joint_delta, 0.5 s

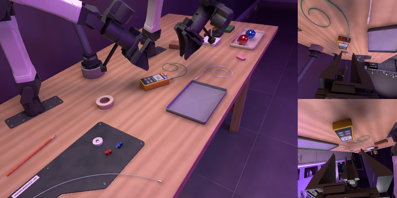R joints 59 1 117 15 83 -7, 262 65 106, 26 68 -68, -93 36 0, 75. L joints 0 14 97 88 51 -117, 341 224 103, -25 -63 -73, 94 -35 -2, 30. Camera 837 -436 499, -60 54 -59, 71 70 -7

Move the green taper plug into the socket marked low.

R500500500505500500499 L500500499505501496499
